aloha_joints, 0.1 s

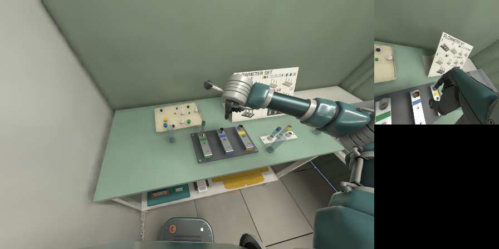R joints 88 52 -88 116 -128 96 -85, 541 -188 1064, 0 0 -100, 84 -54 1, 18, tips 15 24 124, 15 70 125, 6 44 74, -10 41 66, -21 39 59. Torso joints 760. Base. Camera 131 -3 1477, 64 1 -77, 2 -100 0
[1.539, 0.903, -1.534, 2.032, -2.235, 1.667, -1.481, 0.18, 0.015, 0.024, 0.124, 0.015, 0.070, 0.125, 0.006, 0.044, 0.074, -0.010, 0.041, 0.066, -0.021, 0.039, 0.059, 0.760, 0.000, 0.000, 0.000]

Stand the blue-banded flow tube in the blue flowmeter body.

[1.534, 1.047, -1.527, 2.026, -2.238, 1.576, -1.600, 0.18, 0.015, 0.024, 0.124, 0.016, 0.070, 0.125, 0.006, 0.044, 0.074, -0.010, 0.041, 0.065, -0.021, 0.039, 0.059, 0.760, 0.000, 0.000, 0.000]
